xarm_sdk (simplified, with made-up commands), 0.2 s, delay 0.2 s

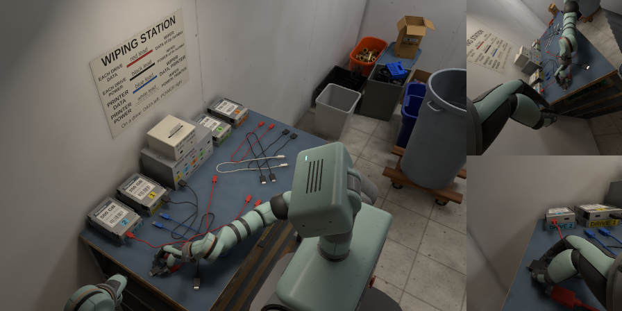R 496 127 10, 23 75 -62, 95 -30 0, 8, tips 14 25 104, 13 54 105, 5 36 55. L 417 309 232, 15 8 -99, -42 91 0, 7, tips 13 -25 105, 13 -54 105, 5 -37 62. Base. Camera -32 483 1132, 38 -58 -71, -84 -55 0
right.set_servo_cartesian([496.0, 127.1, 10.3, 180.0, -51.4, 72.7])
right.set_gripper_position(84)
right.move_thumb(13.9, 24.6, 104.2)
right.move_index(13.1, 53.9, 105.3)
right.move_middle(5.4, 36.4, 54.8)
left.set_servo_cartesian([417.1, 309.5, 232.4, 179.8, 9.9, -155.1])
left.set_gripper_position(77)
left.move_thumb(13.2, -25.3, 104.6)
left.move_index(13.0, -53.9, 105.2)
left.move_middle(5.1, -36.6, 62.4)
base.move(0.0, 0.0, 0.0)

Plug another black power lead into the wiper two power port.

right.set_servo_cartesian([503.0, 104.2, 57.2, 180.2, -51.3, 67.9])
right.set_gripper_position(0)
right.move_thumb(15.5, 42.5, 97.6)
right.move_index(16.2, 35.4, 98.2)
right.move_middle(5.4, 38.1, 51.8)
left.set_servo_cartesian([417.3, 309.5, 232.3, 179.8, 9.9, -155.1])
left.set_gripper_position(78)
left.move_thumb(13.0, -25.4, 104.5)
left.move_index(12.8, -53.8, 105.2)
left.move_middle(5.1, -36.6, 62.6)
base.move(0.0, -0.1, 0.0)
